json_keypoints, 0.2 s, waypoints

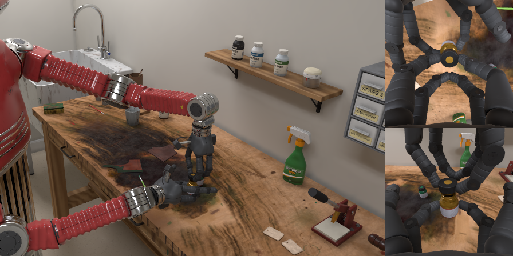R 648 83 142, 60 78 -17, 80 -61 0, 126, tips 18 -86 140, 18 92 137, -18 22 145, -18 -22 145. L 665 93 169, 0 0 -100, -48 88 0, 23, tips 18 20 145, 18 -19 145, -18 -3 146, -18 6 146. Camera 722 -995 874, -7 89 -45, 99 10 5
{"right": {"points": [576.3, -11.4, 162.3, 590.0, 126.9, 141.6, 706.2, 38.3, 141.9], "thumb": [18.5, -86.3, 140.5], "index": [18.4, 92.3, 137.0], "middle": [-18.4, 22.2, 145.2], "ring": [-18.4, -22.1, 145.4]}, "left": {"points": [664.9, 92.7, 288.9, 654.2, 111.7, 168.9, 675.1, 73.8, 168.9], "thumb": [18.3, 20.2, 145.4], "index": [18.4, -19.0, 145.3], "middle": [-18.4, -2.8, 145.8], "ring": [-18.4, 6.2, 145.7]}}

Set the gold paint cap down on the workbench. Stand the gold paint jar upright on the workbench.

{"right": {"points": [576.3, -11.7, 152.0, 590.0, 126.6, 131.4, 706.2, 38.0, 131.6], "thumb": [18.5, -86.3, 140.4], "index": [18.4, 92.2, 137.1], "middle": [-18.4, 6.3, 139.9], "ring": [-18.4, -5.8, 139.8]}, "left": {"points": [662.5, 99.7, 311.0, 655.5, 112.3, 191.0, 668.8, 87.2, 191.0], "thumb": [18.4, -9.6, 130.2], "index": [16.4, 22.0, 120.3], "middle": [-18.4, 38.1, 112.9], "ring": [-18.4, -33.8, 114.8]}}
